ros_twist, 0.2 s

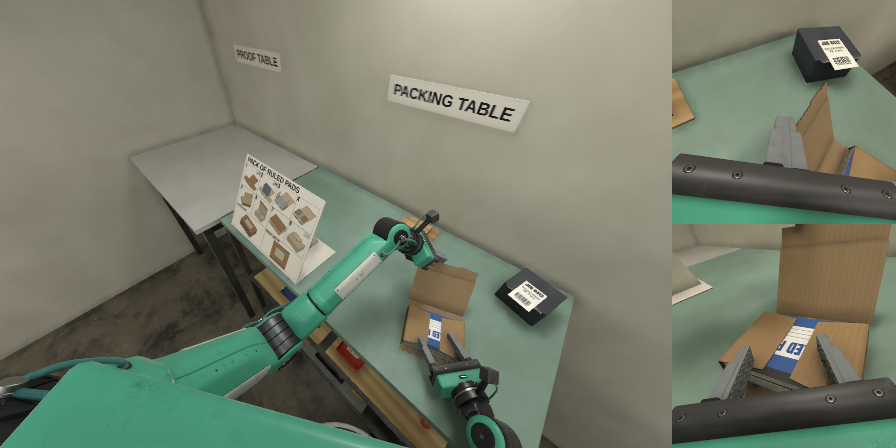R 421 -191 943, 91 32 -27, 34 -94 0, 70. L 620 -196 1040, 24 -78 -58, -96 -30 0, 0. Base. Camera 132 16 1592, 71 15 -69, 21 -98 0

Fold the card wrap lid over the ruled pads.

right_twist: {linear: {x: 0.000, y: 0.000, z: 0.000}, angular: {x: 0.00, y: 0.00, z: 0.00}}
right_gripper: {position: 0.070}
left_twist: {linear: {x: 0.079, y: 0.062, z: 0.025}, angular: {x: 0.00, y: 0.02, z: -0.34}}
left_gripper: {position: 0.000}
cmd_vel: {linear: {x: 0.000, y: 0.000}, angular: {z: 0.00}}
